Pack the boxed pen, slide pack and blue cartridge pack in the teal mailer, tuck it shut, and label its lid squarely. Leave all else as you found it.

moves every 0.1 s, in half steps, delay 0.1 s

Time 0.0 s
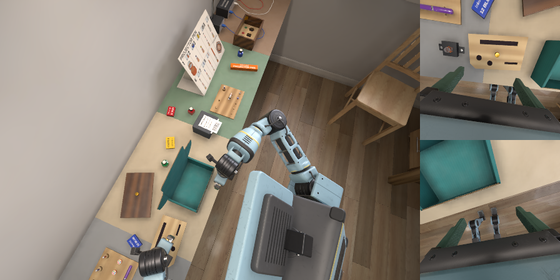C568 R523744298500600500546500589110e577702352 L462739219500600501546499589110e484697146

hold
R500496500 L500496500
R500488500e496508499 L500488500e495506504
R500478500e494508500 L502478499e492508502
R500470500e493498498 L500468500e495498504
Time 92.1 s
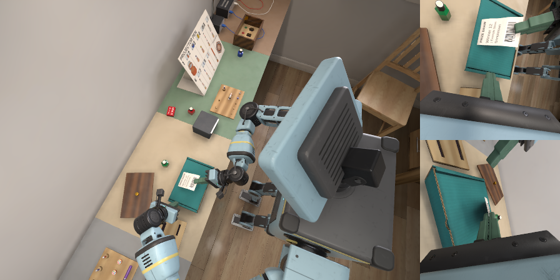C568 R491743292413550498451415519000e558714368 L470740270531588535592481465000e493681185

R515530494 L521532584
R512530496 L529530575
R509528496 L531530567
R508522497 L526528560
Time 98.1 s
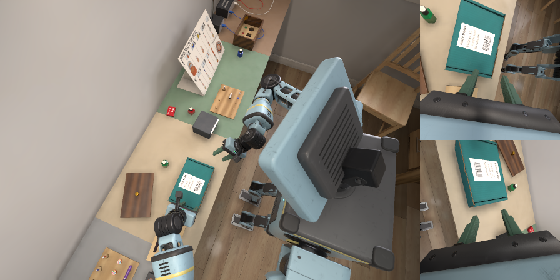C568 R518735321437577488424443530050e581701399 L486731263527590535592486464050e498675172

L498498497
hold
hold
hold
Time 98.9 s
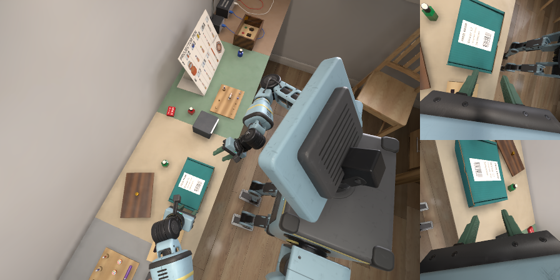C568 R518735321437577488424443530050e581701399 L485729261527590534592486464050e499674170

hold
hold
hold
hold
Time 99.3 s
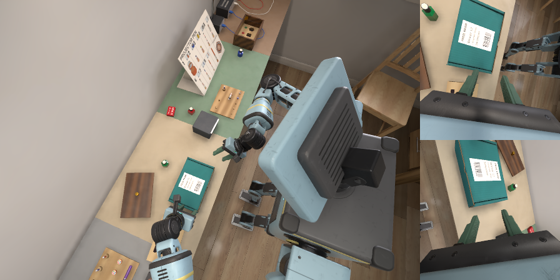C568 R518735321437577488424443530050e581701399 L485729261527590534592486464050e499674170

done
